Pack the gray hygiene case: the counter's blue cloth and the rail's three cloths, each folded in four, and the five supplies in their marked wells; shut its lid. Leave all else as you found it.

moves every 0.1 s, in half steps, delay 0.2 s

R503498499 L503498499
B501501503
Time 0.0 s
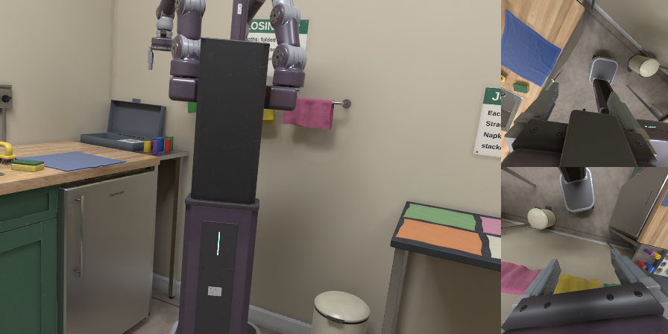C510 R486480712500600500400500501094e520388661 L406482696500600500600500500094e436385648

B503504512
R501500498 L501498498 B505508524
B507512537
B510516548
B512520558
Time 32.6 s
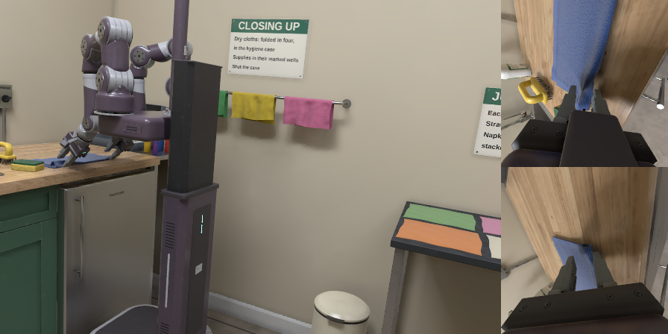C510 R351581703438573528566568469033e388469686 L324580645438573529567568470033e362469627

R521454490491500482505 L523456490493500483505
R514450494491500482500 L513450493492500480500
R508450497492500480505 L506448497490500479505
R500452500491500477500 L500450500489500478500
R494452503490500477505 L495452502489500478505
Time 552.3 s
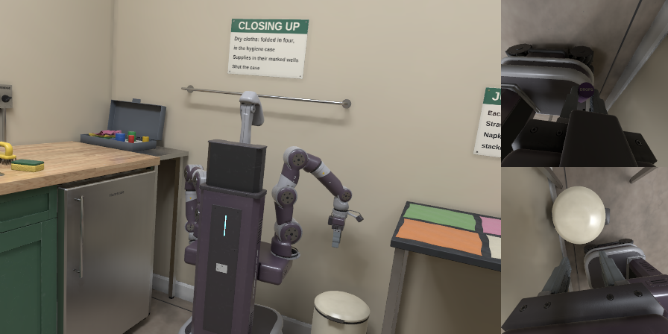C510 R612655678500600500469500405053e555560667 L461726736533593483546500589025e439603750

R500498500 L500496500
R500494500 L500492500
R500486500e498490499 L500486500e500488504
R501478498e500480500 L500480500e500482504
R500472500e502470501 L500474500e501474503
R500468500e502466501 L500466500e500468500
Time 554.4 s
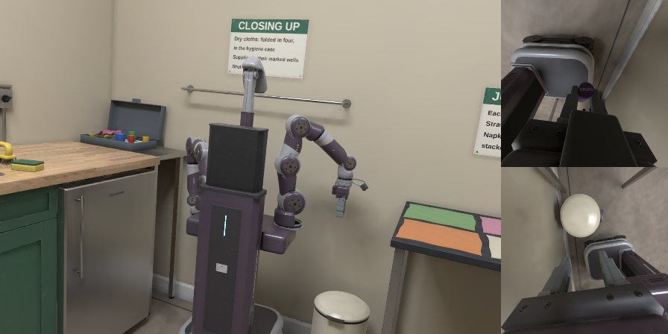C510 R612618678500600500469500405053e554523667 L461688736533593483546500589025e440565750

R500456500e502454501 L501454498e500456500
R500454500e500454500 L501452498e500454500
R501452498e498454499 L500452500e500452500
R501454498e500454500 L500454500e500454500
R501454498e500454500 L500454500e500454500
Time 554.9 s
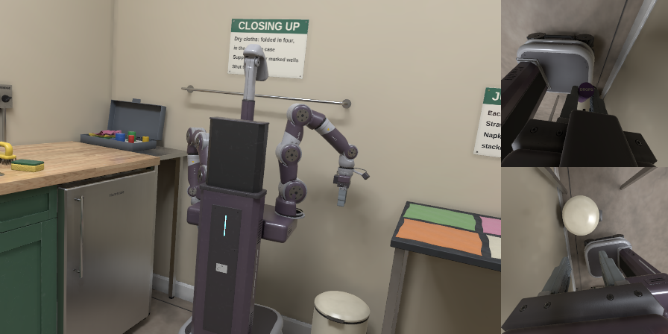C510 R612606679500600500469500405053e554511667 L461677736533593483546500589025e440553750

R500456500e500454500 L500454500e500456500
R500454500e498454499 L500454500e500454500
R500456500e500454500 L500456500e500456500
R501454498e500454500 L501454498e500456500
R501454498e500454500 L501452498e500454500
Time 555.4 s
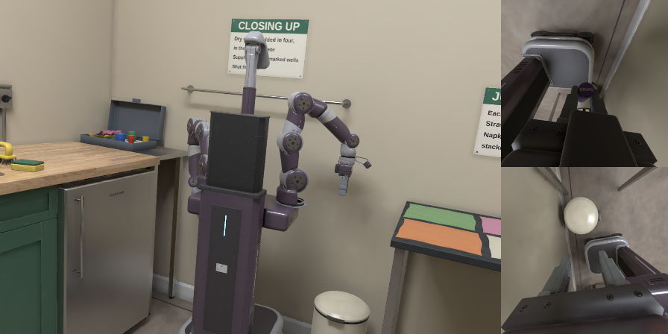C510 R612594678500600500469500405053e554499667 L461665736533593483546500589025e440541750

R500452500e498454499 L500452500e500454500
R500454500e500454500 L500454500e499454502
R500454500e500454500 L500456500e499456502
R500454500e500454500 L500454500e500454500
R501452498e498454499 L500452500e500452500
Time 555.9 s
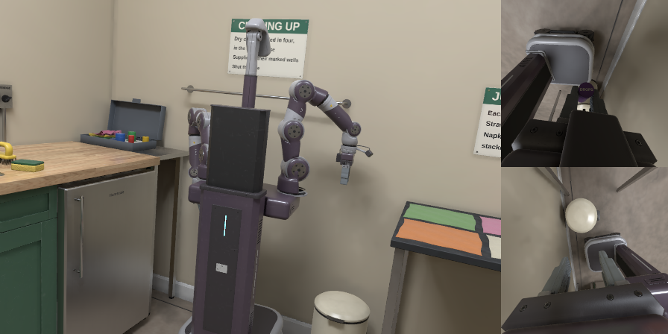C510 R612582678500600500469500405053e554487667 L461653736533593483546500589025e439529750

R501452498e500454500 L501452498e500452500
R500456500e500454500 L501454498e500454500
R500456500e500454500 L500454500e500454500
R501456498e500454500 L500454500e500456500
R501452498e500454500 L500454500e500454500
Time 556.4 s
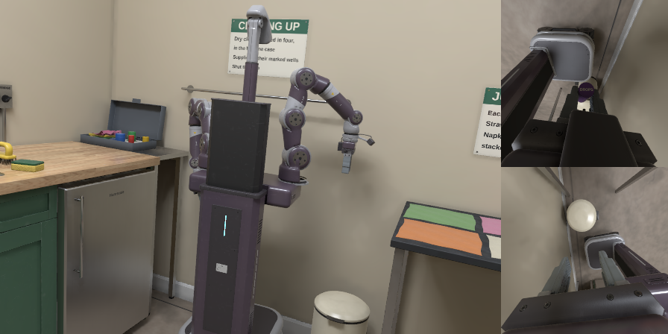C510 R612570679500600500469500405053e554475667 L461641736533593483546500589025e440517750

R500454500e500454500 L500454500e500456500
R500460500e502454501 L500458500e499460502
R498466499e506456501 L501464498e498466504
R499472497e504464500 L501472498e499472502
R501478498e502476501 L500478500e500480500
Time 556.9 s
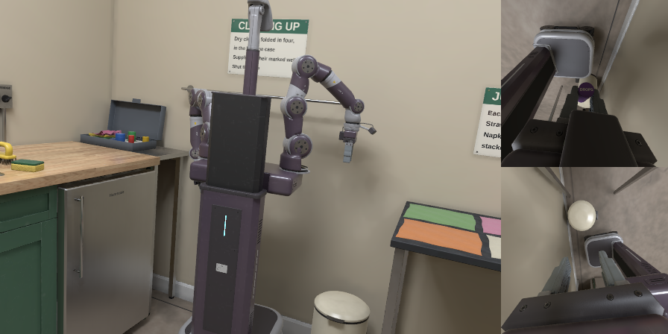C510 R612559678500600500469500405053e555464667 L461630736533593483546500589025e439506751

R500486500e500488500 L500484500
R500492500
hold
hold
hold
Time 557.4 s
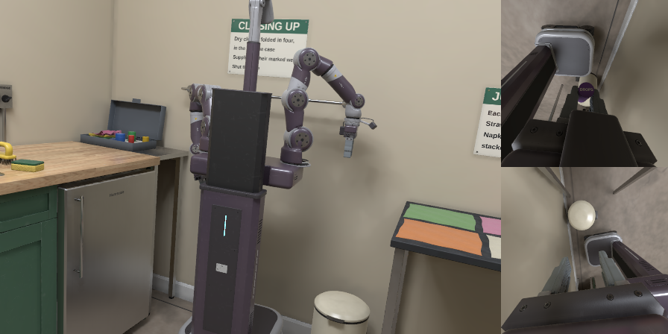C510 R612555678500600500469500405053e555460667 L461626736533593483546500589025e439503751

R503496499
R501490498e500490500 L500490500e500492500
R500480500e500480500 L500480500e500480500
R500470500e500470500 L500468500e500470500
R500462500e500462500 L501460498e500462500
R501452498e498456499 L501452498e500452500
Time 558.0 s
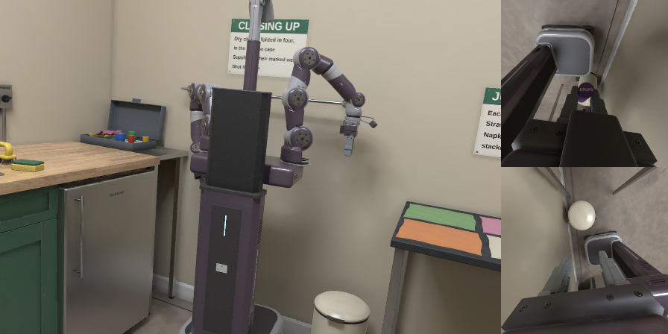C510 R612552679500600500469500405053e555457667 L461623736533593483546500589025e439500751

R501444498e494454499 L501444498e501444498
R501444498e494456499 L498444499e501446498
R500452500e498456499 L498450499e500452500
R500456500e500456500 L501456498e499458502
R500456500e500456500 L502456501e502458501
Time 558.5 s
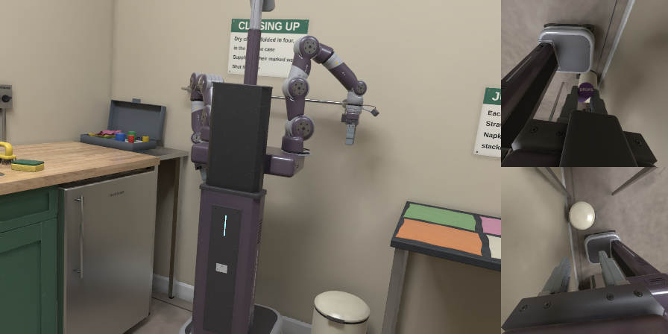C510 R612539678500600500469500405053e554445667 L461610736533593483546500589025e439487750

R501458498e502456501 L500458500e502458501
R501458498e502456501 L500456500e500458500
R498456499e500456500 L501454498e500456500
R498454499e498456499 L501452498e500454500
R501456498e500456500 L500456500e500458500
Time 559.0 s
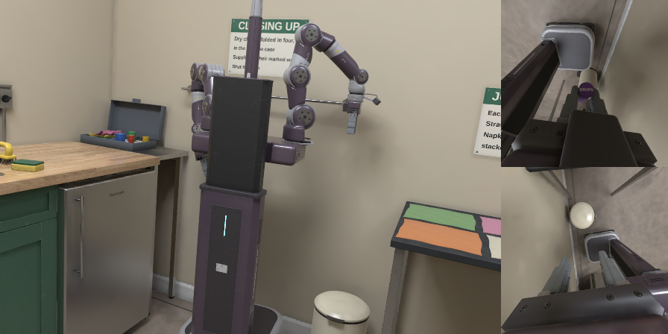C510 R612528678500600500469500405053e554434667 L461599736533593483546500589025e440475750

R501456498e502456501 L500458500e500458500
R500456500e502456501 L501456498e500458500
R500454500e500456500 L501452498e500454500
R501456498e500456500 L500454500e500456500
R501456498e500456500 L500456500e500458500
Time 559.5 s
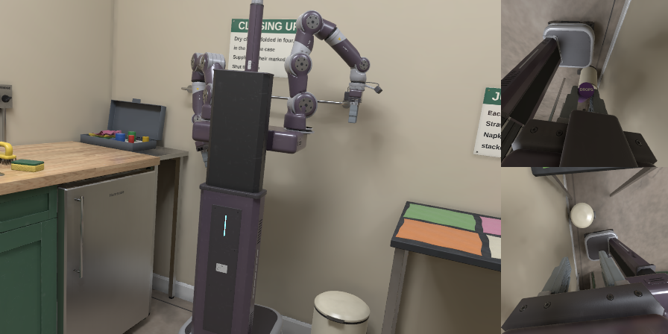C510 R612517679500600500469500405053e554422667 L461587736533593483546500589025e440464750

R500456500e500456500 L500456500e500458500
R500456500e500456500 L501456498e499458502
R501458498e502456501 L501458498e499458502
R501462498e504456500 L500462500e499462502
R501470498e506460501 L500470500e499470502
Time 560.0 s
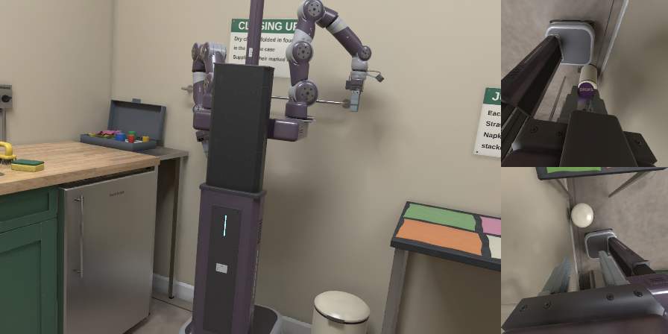C510 R612505678500600500469500405053e554411667 L461576736533593483546500589025e440453750

R500482500e504474500 L500480500
R500492500
hold
hold
hold
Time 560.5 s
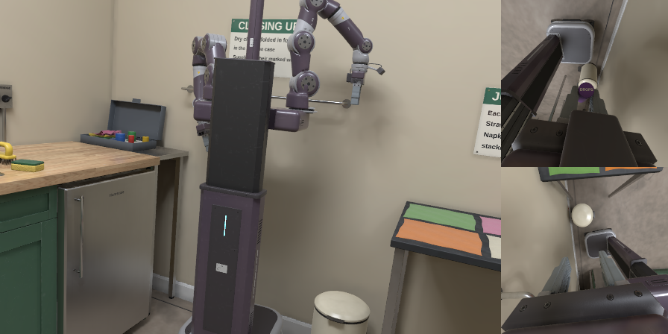C510 R612500678500600500469500405053e555405667 L461571736533593483546500589025e439449751

hold
L496498503502502501500
L480502517503502506500
L452506540506504514500
L423508566512506524500
L397504586519506533500
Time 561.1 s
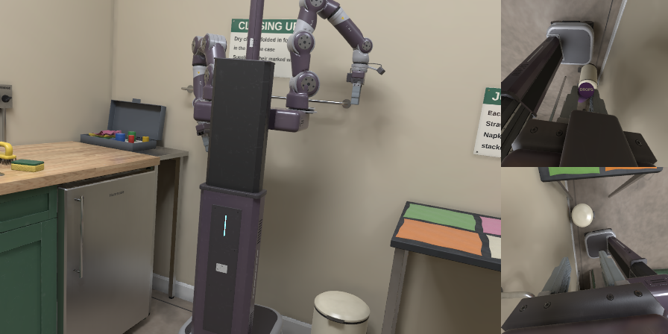C510 R612500678500600500469500405053e555405667 L458571739530594484547500588025e438448752

L366496611525508542500
L311474647538510561500
Re500498500 L280446663545510573500e484476478
Re500496500 L278414653545506573500e491482461
L278380637545504573500
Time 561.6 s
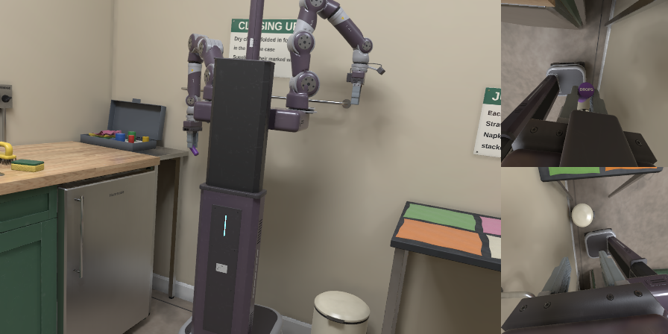C510 R612500679500600500469500405053e555405667 L422570768492600506553499585025e432444752

L272344627546500571500
L305344597538498558500
L377390554524496535500
L449448521511498517500
hold
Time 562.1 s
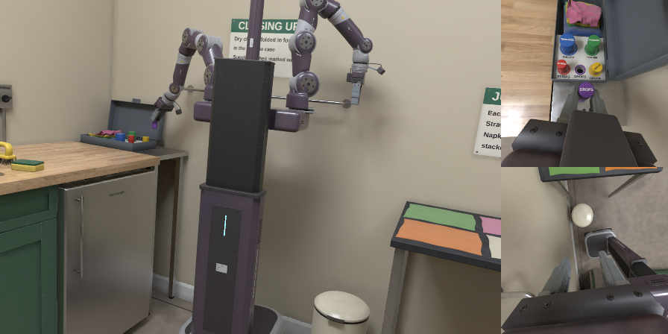C510 R612500678500600500469500405053e555405667 L372541796445575536554500584025e428440745

hold
hold
hold
hold
L502498496
